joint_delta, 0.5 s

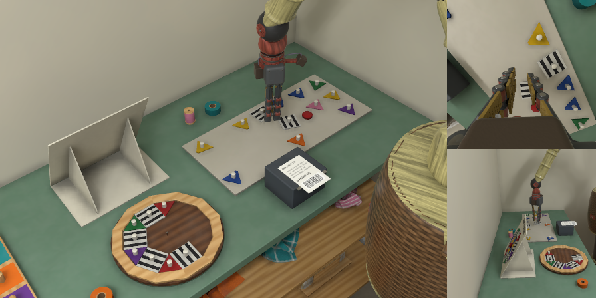R joints 18 35 34 83 1 28 -63, 592 -179 82, 0 1 -100, 69 -72 -1, 24. Torso joints 369. Camera -24 866 1066, 44 -58 -68, -82 -57 -5

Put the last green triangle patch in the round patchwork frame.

R633580454397489566436500
